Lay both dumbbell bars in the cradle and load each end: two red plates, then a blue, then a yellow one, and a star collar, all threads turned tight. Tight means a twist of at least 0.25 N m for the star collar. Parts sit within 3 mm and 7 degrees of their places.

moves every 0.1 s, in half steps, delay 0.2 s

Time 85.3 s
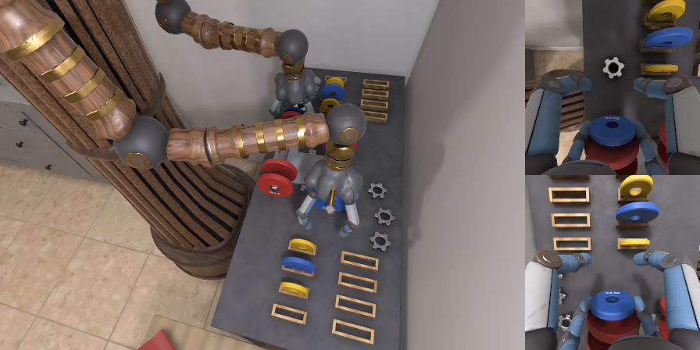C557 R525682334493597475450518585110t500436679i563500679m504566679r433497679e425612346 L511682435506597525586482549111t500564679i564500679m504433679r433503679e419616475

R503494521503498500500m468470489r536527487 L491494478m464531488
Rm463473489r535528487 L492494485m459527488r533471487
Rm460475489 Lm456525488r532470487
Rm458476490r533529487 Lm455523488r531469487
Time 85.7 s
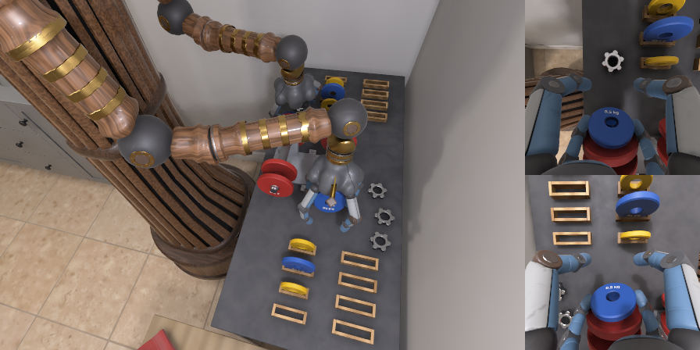C557 R526682337493596474450519585101t500436679i563500679m516556678r438495679e427611346 L510683432506596526585482549101t500564679i564500679m516443678r438505679e420616474

Rm457478490r533530487 Lm454522489r531468487
Rm457479490r533531487 Lm454520490
Rm457480490 Lm454519490r530467487
Rm457482491r532532486 Lm454518491
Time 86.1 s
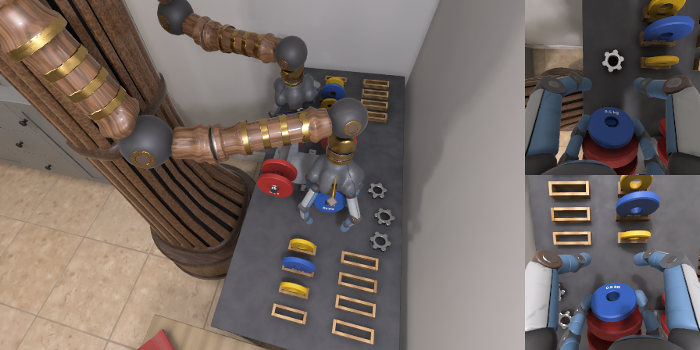C557 R526682337493596474450519585101t500436679i563500679m516556677r438495679e427611346 L510683431506596526585481549101t500564679i564500679m517444677r438504679e420616474

Rm457483491r532533486 Lm454517491r529466487
Rm457484492 Lm454516491
Rm457484492r531533486 Lm454515492r528466487
Rm457485492 Lm454515492
